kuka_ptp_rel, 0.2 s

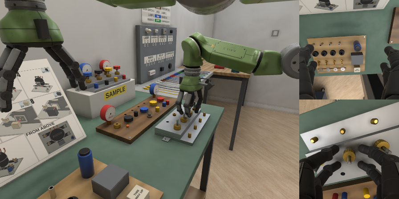R joints -10 -17 29 90 134 129 64, 404 -142 31, 0 0 -100, 18 98 0, 34, tips 19 -25 146, 18 25 146, -18 25 147, -18 -25 146. L joints 16 -2 79 33 125 141 -161, 529 323 213, 0 0 -100, 0 -100 0, 126, tips 18 74 147, 18 -74 147, -18 -74 147, -18 74 147. Torso joints 842. Base. Camera 156 473 323, 55 -76 -35, -81 -59 0

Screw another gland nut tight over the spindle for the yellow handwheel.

R: PTP_REL {A1 -0.39, A2 -1.13, A3 2.44, A4 -1.93, A5 0.38, A6 -0.87, A7 -23.32}
